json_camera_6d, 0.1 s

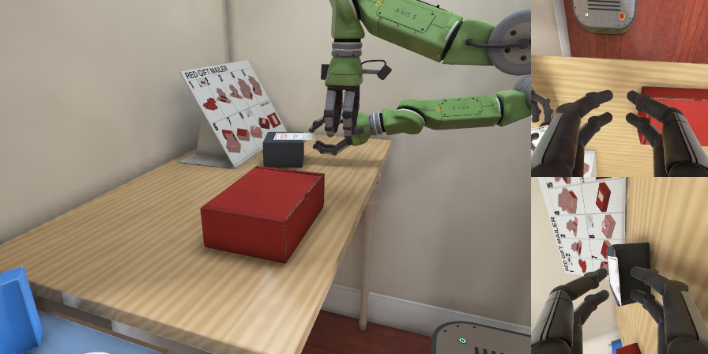R 146 -115 1099, -91 16 38, 27 93 26, 32, tips 18 -24 147, 18 24 146, -18 24 146, -18 -24 146. L 163 -103 837, 0 93 36, -37 33 -87, 19, tips 18 18 146, 18 -17 146, -18 -18 146, -18 18 146. Base. Camera 357, -3 -94 -35
{"right": {"position": [0.146, -0.115, 1.099], "rotation": [0.311, -0.335, 0.889, 0.270, 0.928, 0.255], "gripper": 0.032, "thumb": [0.018, -0.024, 0.147], "index": [0.018, 0.024, 0.146], "middle": [-0.018, 0.024, 0.146], "ring": [-0.018, -0.024, 0.146]}, "left": {"position": [0.163, -0.103, 0.837], "rotation": [0.928, 0.132, -0.348, -0.372, 0.331, -0.867], "gripper": 0.019, "thumb": [0.018, 0.018, 0.146], "index": [0.018, -0.017, 0.146], "middle": [-0.018, -0.018, 0.146], "ring": [-0.018, 0.018, 0.146]}, "base": [0.000, 0.000, 0.000]}

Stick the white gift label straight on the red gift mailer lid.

{"right": {"position": [0.133, -0.116, 1.103], "rotation": [0.311, -0.335, 0.889, 0.272, 0.928, 0.254], "gripper": 0.032, "thumb": [0.018, -0.024, 0.146], "index": [0.018, 0.024, 0.147], "middle": [-0.018, 0.024, 0.146], "ring": [-0.018, -0.024, 0.146]}, "left": {"position": [0.162, -0.103, 0.837], "rotation": [0.928, 0.132, -0.348, -0.372, 0.331, -0.867], "gripper": 0.019, "thumb": [0.018, 0.018, 0.147], "index": [0.018, -0.018, 0.146], "middle": [-0.018, -0.018, 0.146], "ring": [-0.018, 0.018, 0.146]}, "base": [0.000, 0.000, 0.000]}
